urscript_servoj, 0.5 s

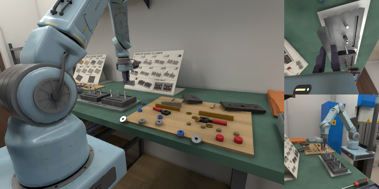R joints -1 35 28 104 -36 54 -65, 530 176 125, 0 0 -100, -100 -1 0, 14. Torso joints 538. Base. Camera -61 -343 267, 79 55 -28, 56 -83 -6
servoj([-0.0170, 0.6080, 0.4848, 1.8108, -0.6303, 0.9484, -1.1399])
rq_move(204)
set_torso([0.538])
set_base([0.000, 0.000, 0.0000])

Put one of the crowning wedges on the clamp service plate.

servoj([-0.2787, 0.7028, 0.4667, 1.6156, -0.6539, 1.0558, -0.9938])
rq_move(226)
set_base([0.000, 0.000, 0.0001])
